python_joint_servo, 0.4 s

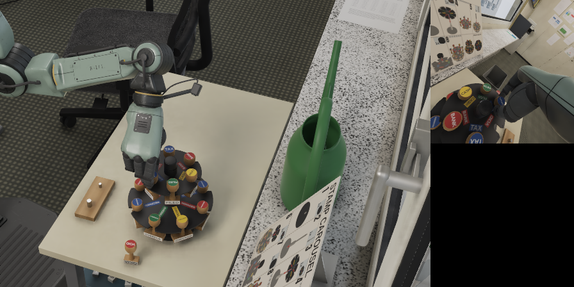R joints -18 15 97 -39 -107 76, 586 33 919, 0 0 -100, 30 -95 0, 11, tips 20 35 149, 21 75 150, 8 54 76, -14 51 67. Torso joints 725. Camera 1156 -827 2032, -31 64 -70, 88 47 4
arm.servo_j([-0.310, 0.260, 1.695, -0.681, -1.875, 1.335])
arm.gripper.move(0.011)
arm.move_thumb(0.020, 0.035, 0.149)
arm.move_index(0.021, 0.075, 0.150)
arm.move_middle(0.008, 0.054, 0.076)
arm.move_ring(-0.014, 0.051, 0.067)
torso.move(0.725)

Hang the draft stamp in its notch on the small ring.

arm.servo_j([-0.310, 0.261, 1.698, -0.682, -1.877, 1.333])
arm.gripper.move(0.012)
arm.move_thumb(0.020, 0.034, 0.149)
arm.move_index(0.021, 0.076, 0.150)
arm.move_middle(0.008, 0.053, 0.076)
arm.move_ring(-0.013, 0.050, 0.068)
